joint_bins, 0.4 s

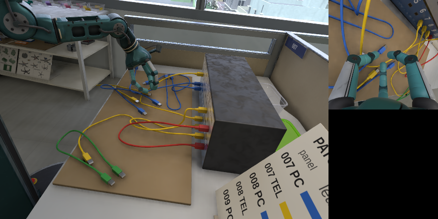R joints 8 -8 99 3 -56 115, 415 -122 69, 15 -57 -81, -73 -62 30, 24, tips 0 -20 153, 17 10 153, -18 10 152. Torso joints 762. Base. Camera 35 -687 442, 52 64 -57, 81 -59 7

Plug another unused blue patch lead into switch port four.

143 137 90 142 157 105 42 128 128 128 128 128 128 128 128 128 128 128 128 128
